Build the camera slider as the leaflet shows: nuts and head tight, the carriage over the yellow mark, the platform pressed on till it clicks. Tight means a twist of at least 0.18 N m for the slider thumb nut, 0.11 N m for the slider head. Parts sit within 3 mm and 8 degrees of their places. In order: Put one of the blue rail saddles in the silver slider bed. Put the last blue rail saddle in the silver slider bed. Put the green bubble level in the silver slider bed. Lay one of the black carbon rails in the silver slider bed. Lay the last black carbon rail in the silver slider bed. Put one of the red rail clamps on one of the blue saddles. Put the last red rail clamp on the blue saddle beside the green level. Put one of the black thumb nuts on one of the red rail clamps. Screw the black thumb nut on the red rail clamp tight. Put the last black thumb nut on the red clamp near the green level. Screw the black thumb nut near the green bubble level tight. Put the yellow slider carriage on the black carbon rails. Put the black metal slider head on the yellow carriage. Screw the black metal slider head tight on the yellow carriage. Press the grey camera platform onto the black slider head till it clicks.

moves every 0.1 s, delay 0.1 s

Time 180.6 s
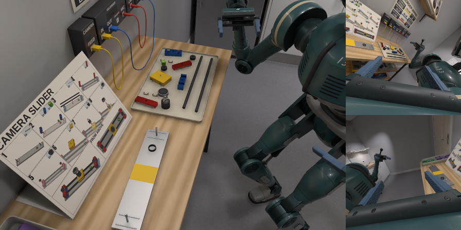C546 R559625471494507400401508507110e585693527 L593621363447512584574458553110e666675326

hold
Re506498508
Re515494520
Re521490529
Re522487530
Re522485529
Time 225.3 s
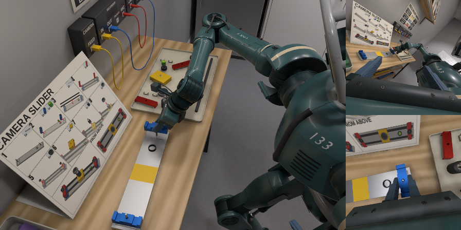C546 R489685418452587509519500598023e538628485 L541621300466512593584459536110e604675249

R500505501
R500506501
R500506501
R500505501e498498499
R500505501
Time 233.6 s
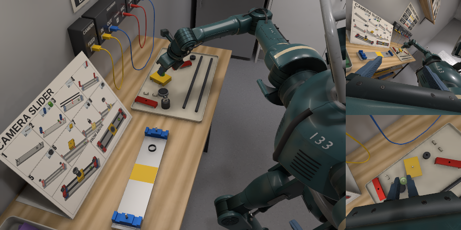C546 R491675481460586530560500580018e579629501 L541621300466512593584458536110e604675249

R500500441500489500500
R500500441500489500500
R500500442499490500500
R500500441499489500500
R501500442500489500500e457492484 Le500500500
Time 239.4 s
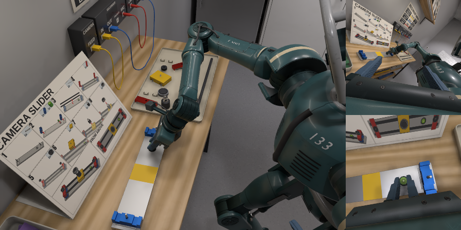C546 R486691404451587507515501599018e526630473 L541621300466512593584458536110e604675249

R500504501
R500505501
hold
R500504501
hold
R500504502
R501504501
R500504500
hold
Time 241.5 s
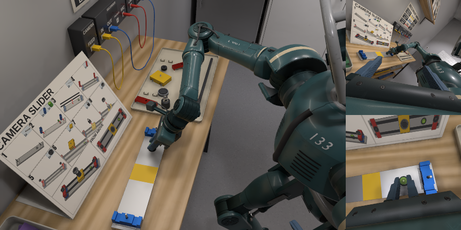C546 R486691404449586506515501599018e526630474 L541621300466512593584459536110e604675249

R502505501
hold
R502505500
R502505499
R501505499
R500504499
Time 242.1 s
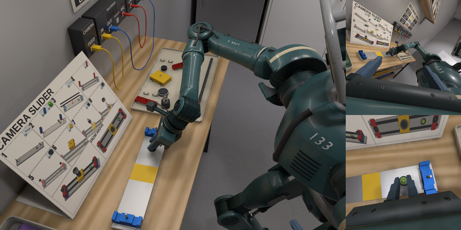C546 R486691404449586508515500599018e526630473 L541621300466512593584459536110e604675249

hold
R499504498
R498504499
R497504500
hold
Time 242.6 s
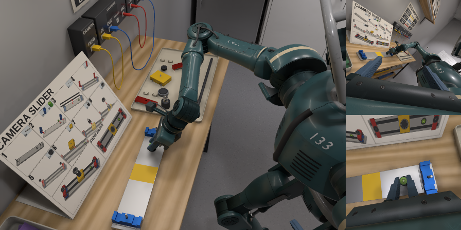C546 R486691404450586508515500599018e525630472 L541621300466512593584459536110e604675249

R497503502
R497503503
hold
R496503504
R497504505
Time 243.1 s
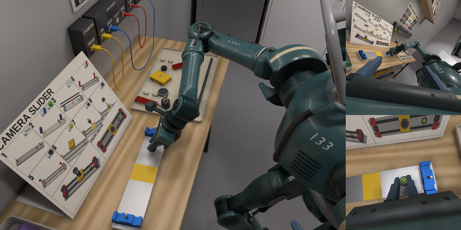C546 R486691404451587507515501599018e526630473 L541621300466512593584459536110e604675249

R497504506
R498504506
R499504505
R500504504501500500500
R500504502
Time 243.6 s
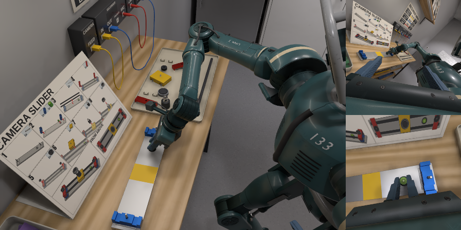C546 R486691404450586506514501599018e527630474 L541621300466512593584459536110e604675249

R501505501501499499500
R501505500501499499500
R501505499501498499500
R502505498
hold
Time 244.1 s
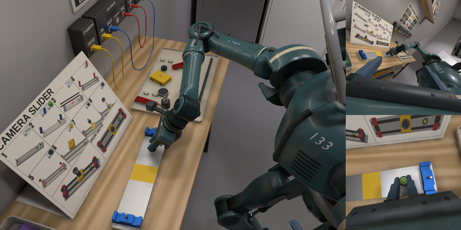C546 R486691404449586506512500599018e526630474 L541621300466512593584459536110e604675249

R502504499
hold
R503504499
R504504499
R504504498
hold
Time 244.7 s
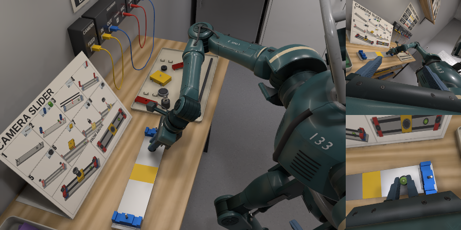C546 R486691403449586506512500599018e526631474 L541621300466512593584459536110e604675249

R504504499
R505505498
R505505496
R506504496
R506505495
R505504495
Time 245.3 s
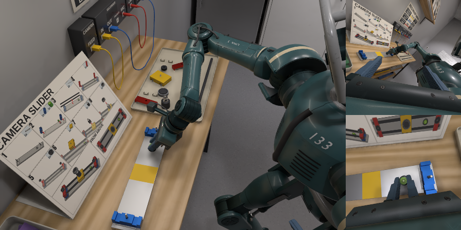C546 R486691403448585507512499599018e526631473 L541621301466512593584459536110e604675249

R503504496499499499500
R502504497500499500500
R501504499500500500500
R500503500
R500501500
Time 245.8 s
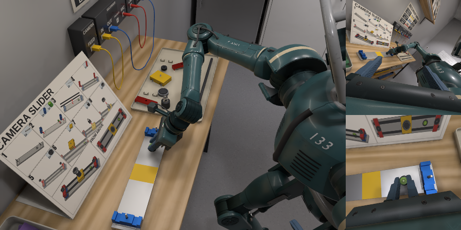C546 R486691403448585508512499599018e526631473 L541621300466512593584459536110e604675249

R500500501
R500501501
R500502501
R500503500
hold
R499504500
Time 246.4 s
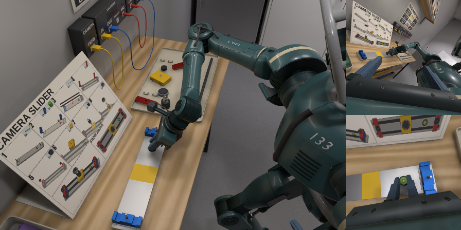C546 R486691404448585507512499599018e526631473 L541621300466512593584459536110e604675249

hold
R499504499
R498504498
hold
R497504499
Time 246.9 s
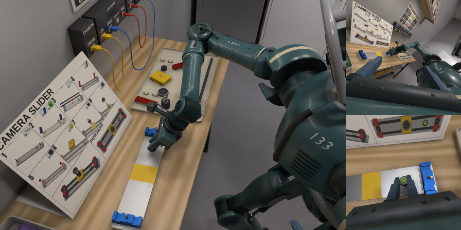C546 R486691403448585507512499599018e526631473 L541621300466512593584459536110e604675249

R497503499
R496503499
R495503499
R494503499
R493503500
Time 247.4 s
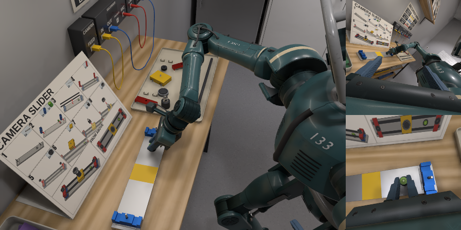C546 R486691403449586508512499599018e526631473 L541621300466512593584459536110e604675249

R499501500500500500500
hold
hold
hold
hold
R499501500500500500515
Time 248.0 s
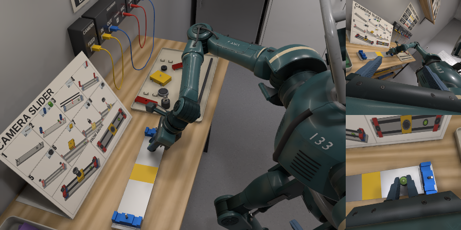C546 R486691403449586508512498599018e525631473 L541621300466512593584459536110e604675249

R499501500500500500514
hold
hold
hold
hold
R500486500
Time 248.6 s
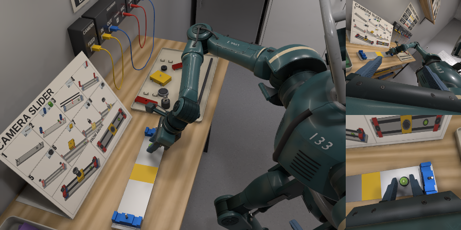C546 R486691403449586508512498599032e525631473 L541621300466512593584459536110e604675249

R501473502500498500496
R505466509500494499500
R509469518499488497500
R512479525499484495500
R514490529500482495500
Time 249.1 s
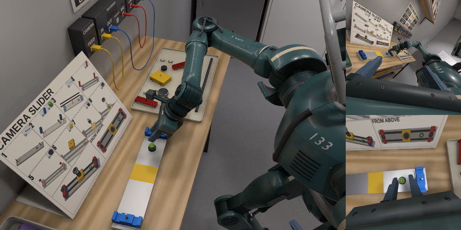C546 R487681406450586505506498600028e531626479 L541621300466512593584458536110e604675249

R515498530501481495500
R515500531501480495500
R515501532501480495500
R515501532502480495500
R516501532502480495500
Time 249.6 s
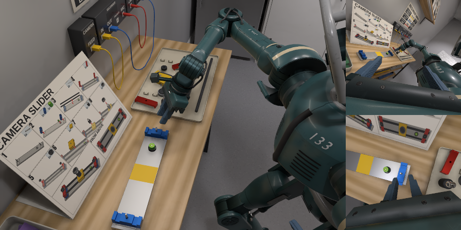C546 R495677423460591488470499595028e554627495 L541621300466512593584459536110e604675249

R516501531502480495500
R516502532503480495500
R516502532503480495500
R516501532503480496500
R516500532504480496500
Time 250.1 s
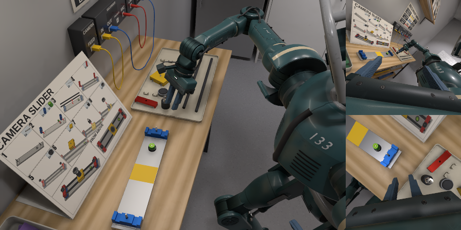C546 R502677439473594480438499579028e573628501 L541621300466512593584459536110e604675249

R516501532504480496500
R515501533504480496500e519505500
R515501533504480497500e518506500
R516501533505480497500e516505500
R516501532505481497500
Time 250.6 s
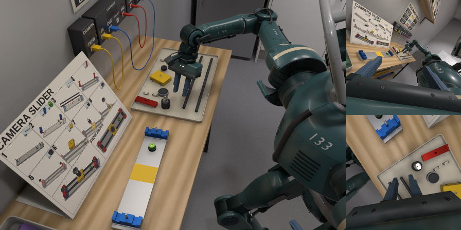C546 R510677456486597478414499552028e585630502 L541621300466512593584459536110e604675249

R514502531505482497500
R511503525504485498500
R508503518503489499500
R504502509
hold
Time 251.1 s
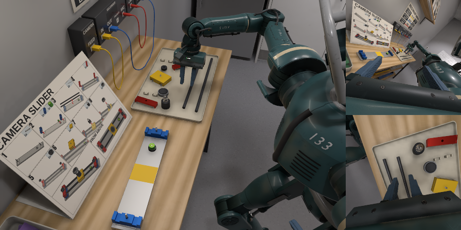C546 R516678470495598482403500525028e591631501 L541621300466512593584459536110e604675249

hold
R500500500
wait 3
R504504511
R507509523500499500500
R511514535e517505497
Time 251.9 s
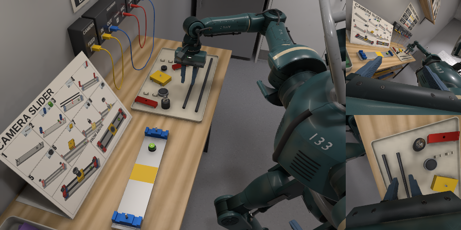C546 R517680474495598483403500524028e592631501 L541621300466512593584458536110e604675249

R513517541
R514519544500500499500
R514519540
R510519529
R506520516501499500500
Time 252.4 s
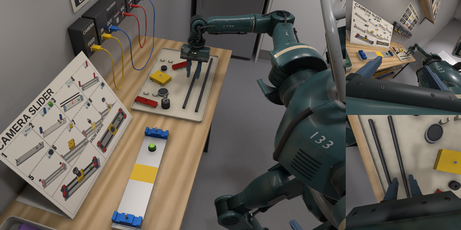C546 R523689494496598482403500524028e600632500 L541621300466512593584458536110e604675249

R502518507
R501513502
R500506500
hold
hold
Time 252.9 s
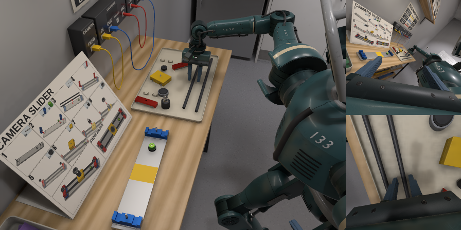C546 R524695497496598483403500523028e601631500 L541621300466512593584459536110e604675249

R500500500500500500472
hold
hold
hold
hold
hold
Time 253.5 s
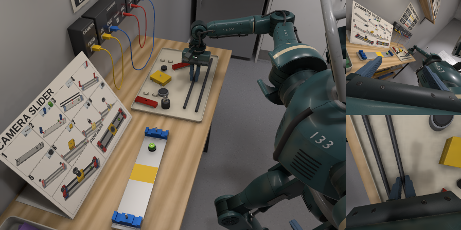C546 R524695497496598483403500523011e601631500 L541621300466512593584459536110e604675249

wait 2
R500487500e501502500
R499474499e501502500
R497467493500500501500e500502500
R494467486e499502500
R488473474501500502500
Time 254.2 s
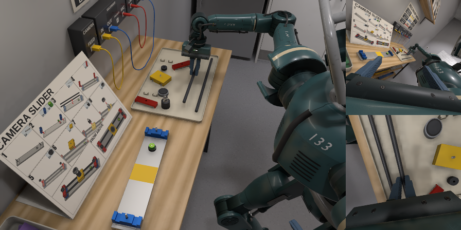C546 R523687496496598483403500523011e601632500 L541621300466512593584459536110e604675248

R482482463501500504500
R479491453501500505500
R477495448501499506500
R476499446501499506500
R476500446501499505500e469498503
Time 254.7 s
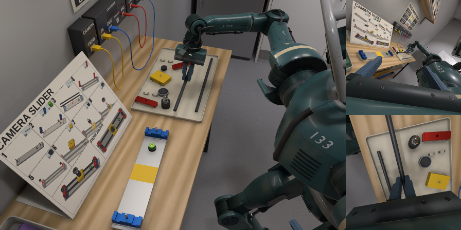C546 R514678473488598486403491522011e595631501 L541621300466512593584459536110e604675249

R477499446501499505500e464498502
R476499446501499506500
R476499446501499506500
R477499446501499506500
R477499446500499506500
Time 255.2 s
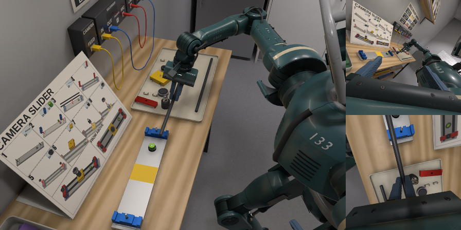C546 R504678448480597488404483521011e574629501 L541621300466512593584459536110e604675249

R477499446500499506500
R476500445501499506500e445492478
R477499447501499506500
R477498446501499506500
R477499447501500505500
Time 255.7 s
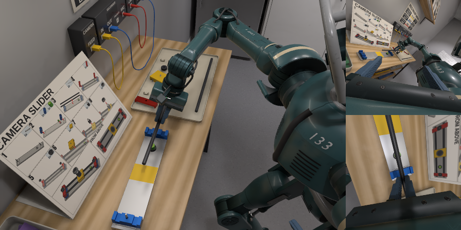C546 R492678417470595489406472519011e547625491 L541621300466512593584459536110e604675249

R477500446501500506500
R477500447501499506500e458496458
R478500449501499506500e463496456
R479501452500499505500e469498457
R484504462500499504500
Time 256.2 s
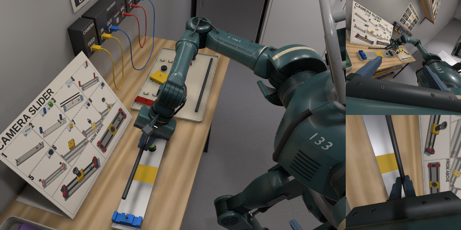C546 R480678389461591491409463517011e523623469 L541621300466512593584459536110e604675249

R489507474500499503500
R494505488500500502500
hold
R500500500
hold
hold
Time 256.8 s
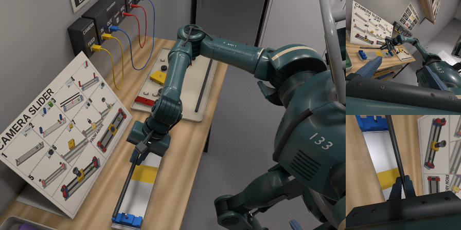C546 R477680379458590491410459517011e516624458 L541621300466512593584459536110e604675249

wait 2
R500501501
R500502501
R500504500
R500505500
R499505500
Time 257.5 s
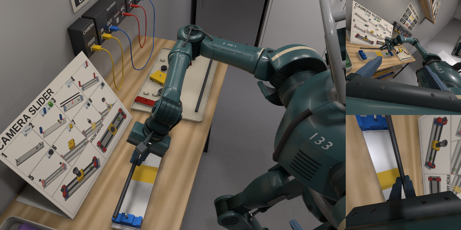C546 R477681379458590490410460517011e516625458 L541621300466512593584459536110e604675249

R499505500
R500505500
R501505500
R500504500
R500505500
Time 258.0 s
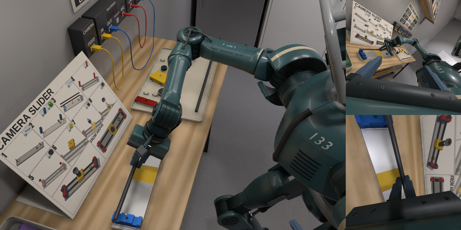C546 R477684379458590490410460517011e516626458 L541621300466512593584459536110e604675249

R500505500
R500505500
R500505500
R500505500
R500505500
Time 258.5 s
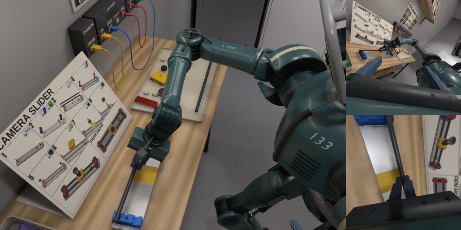C546 R476687379458590490410460517011e516627458 L541621300466512593584459536110e604675249

R500504500
R500505500
R500505500
R500505501
R500505501500499500500
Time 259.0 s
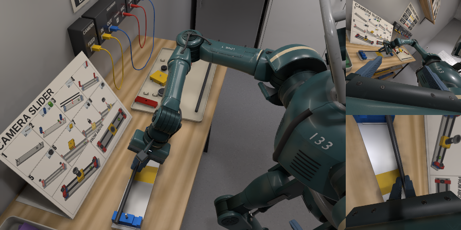C546 R476689379458590490410460517011e516629458 L541621300466512593584459536110e604675249

R501505500
R500505500
R500505499500500500500
R500500500
hold
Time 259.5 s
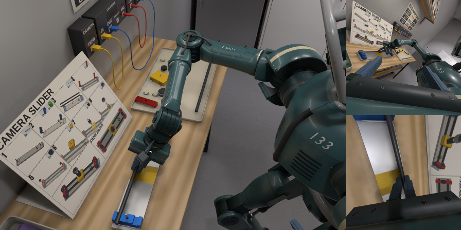C546 R476690380457590490410459517011e516629458 L541621300466512593584459536110e604675249

hold
hold
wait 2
R500500500500500500515
R501500500500500500513
hold
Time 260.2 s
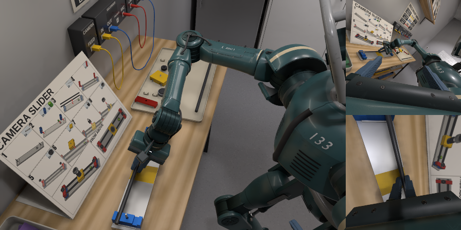C546 R476690380457590490410459517011e516629458 L541621300466512593584459536110e604675249

R500500500
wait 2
R500498500
R500488500
R501476502500500500503
R508470511500500498500
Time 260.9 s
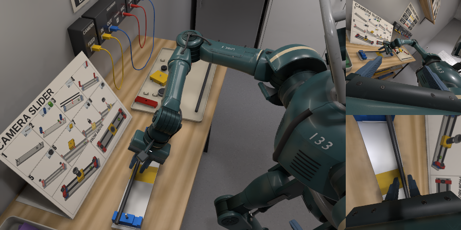C546 R476688380457590490410459517024e516629458 L541621300466512593584459536110e604675249

R515472522499501496496
R522481535499501495500
R527490542499501494500
R530497546499501493500
R531500547498501493500
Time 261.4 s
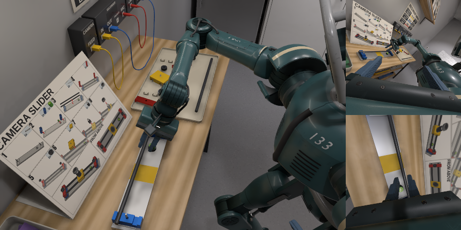C546 R483677391462592490408464518022e525624472 L541621300466512593584459536110e604675249

R531501548498501493500
R531501548499501493500
R530501547499501493500
R531501547499501492500
R531501548499501492500
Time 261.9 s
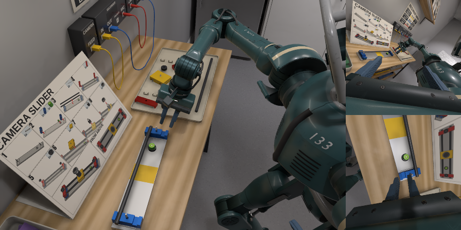C546 R499677415473595488405475520022e548626492 L541621300466512593584458536110e604675249

R531501548499500493500
R531501547498500493500
R531501548498501493500
R531502548499501493500e556508503
R531504547499501493500e552509499
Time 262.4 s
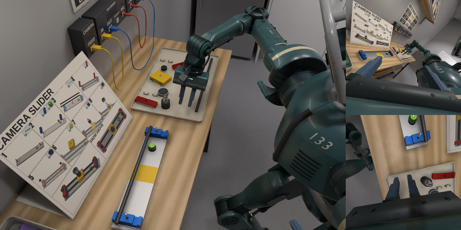C546 R514677440485598485403488521022e579628501 L541621300466512593584459536110e604675249

R529510544499501493500e545509496
R526516539499501494500
R518521526500500496500
R509520514500500498500
R503513505
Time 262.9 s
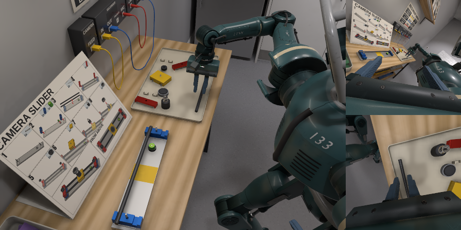C546 R528682462495598483403499523022e601632500 L541621300466512593584459536110e604675249

hold
hold
hold
hold
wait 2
R503501511
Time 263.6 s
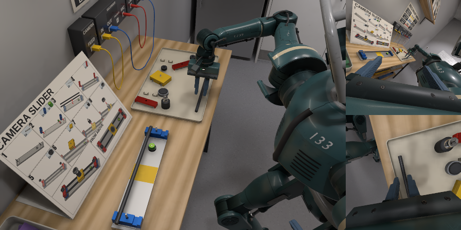C546 R529686464496598483403500523022e602631500 L541621300466512593584459536110e604675249

R506502524500500499500
R509504538e517503495
R511505545e520505494
R513505547
R512506543
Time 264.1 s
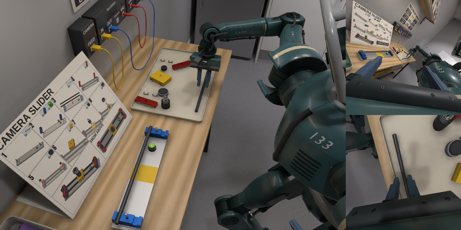C546 R533688480496598483403500523022e609632498 L541621300466512593584459536110e604675249

R508511532
R505516519
R502516509
R501513502
R500507500
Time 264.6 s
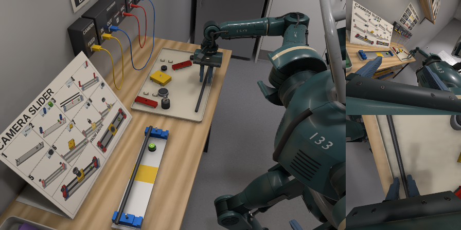C546 R535693492496598482403500523022e613632497 L541621300466512593584459536110e604675249

hold
hold
R500500500501500500478
hold
hold
hold
